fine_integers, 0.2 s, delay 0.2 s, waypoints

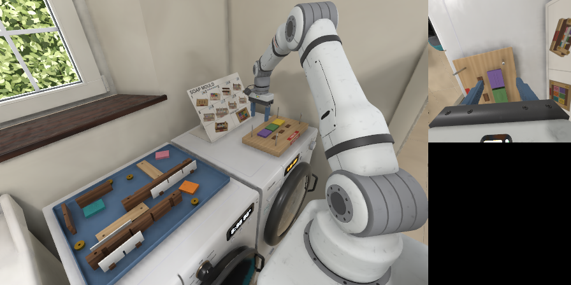R 551 -410 995, -1 2 -100, 99 -11 -1, 72. Base. Camera 78 351 1424, 61 -57 -54, -71 -70 -7
55072,-40954,99504,-23243,-20908,-103,7219,0,0,0

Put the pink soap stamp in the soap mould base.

60845,-32706,98729,-26909,-15721,-369,7219,38,-1,1
